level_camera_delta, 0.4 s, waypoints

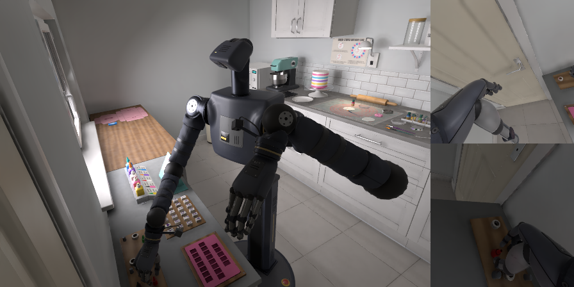R -289 821 587, 0 100 0, -37 0 -93, 14, tips 15 26 124, 15 66 125, 7 44 74, -10 40 66, -21 39 60. L 44 386 424, 0 100 0, 67 0 74, 96, tips 15 12 123, 21 -106 124, 4 -106 125, -13 -107 122, -28 -104 102. Base. Camera 860, -3 44 90, 100 7 0

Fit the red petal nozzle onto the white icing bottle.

R500514500500500500491t500506500i501493500m500500500r500500500l500500500 L500500500 B500500500
